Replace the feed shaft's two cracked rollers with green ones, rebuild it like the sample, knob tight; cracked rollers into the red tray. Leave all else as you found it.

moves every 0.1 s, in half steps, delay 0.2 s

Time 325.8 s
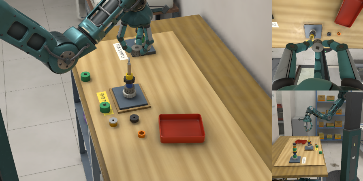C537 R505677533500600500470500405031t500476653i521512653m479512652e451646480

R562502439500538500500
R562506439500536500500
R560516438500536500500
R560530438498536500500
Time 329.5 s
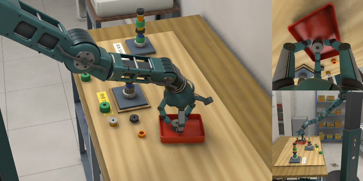C537 R534727503500600500420500440044t500469652i526515653m474515652e464640470

R498420500500488500500
R495406503500486500500
R489398510500484500500
R481400520500482500500
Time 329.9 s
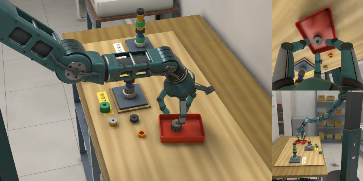C537 R533713503500600500425500434051t500466653i529517652m471517652e459646467

R473406528500480502500
R462414540500478502500
R451426552500478502500
R440444562500480502500
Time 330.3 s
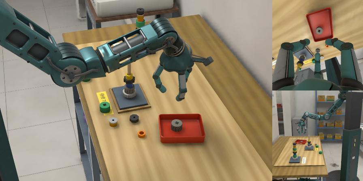C537 R529691508500600500435501424051t500466653i529517652m471517652e457647469

R434458569500480500500
R429474572500480500500
R429486573500482502500
R429494572500484502500
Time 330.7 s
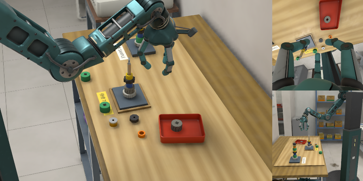C537 R515680522501600500448501415051t500466653i529517652m471517652e452647476

R430500568500486500500
R440512560500488500500
R456528545502490500500
R474554525501494502500
